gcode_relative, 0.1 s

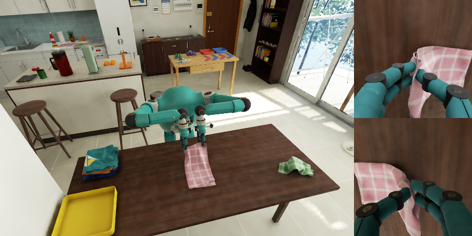R 458 -56 119, 22 0 -97, -97 0 -22, 0, tips 0 -10 144, 12 4 146, -12 6 146. L 453 62 120, 22 1 -97, 97 0 22, 0, tips 0 11 146, 12 -4 147, -12 -6 147. Base. Camera 1296 -240 959, -81 14 -58, 20 98 -5

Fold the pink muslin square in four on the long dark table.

T2 G91 G1 X-0.9 Y0.7 Z0.2 A0.1 B0.5 C0.0 S0.0
